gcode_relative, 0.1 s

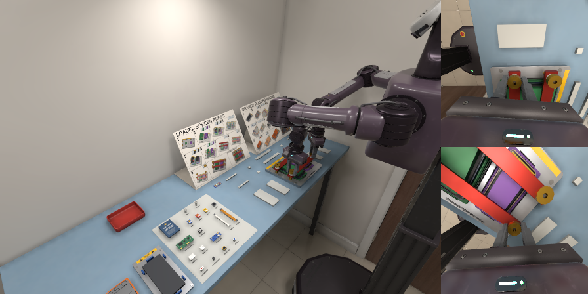R 408 -185 63, 0 0 -100, 68 -73 0, 27. L 411 36 64, 0 0 -100, 99 -11 0, 29. Base. Camera 3 959 774, 60 -61 -51, -72 -70 -1

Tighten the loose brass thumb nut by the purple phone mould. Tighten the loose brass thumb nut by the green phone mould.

T1 G91 G1 X0.0 Y0.0 Z0.0 A0.0 B0.0 C-11.8 S18.1
T2 G91 G1 X0.3 Y0.1 Z-0.2 A0.0 B0.0 C-11.8 S17.8
